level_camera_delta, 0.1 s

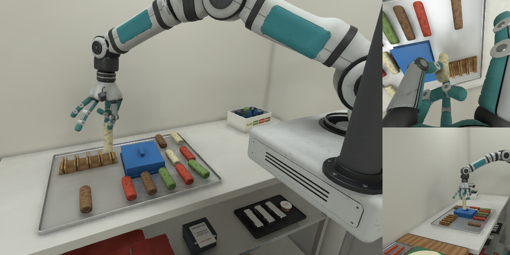R -300 303 751, -13 99 -7, -75 -5 66, 95, tips 0 -25 146, 111 -36 130, 69 95 129, -15 20 148, 20 6 93. Base. Camera 1375, 0 39 92, 100 0 0

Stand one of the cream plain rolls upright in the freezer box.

R546497541502483496485t500504499i500500500m500500500r503494497l500500500 B500500500
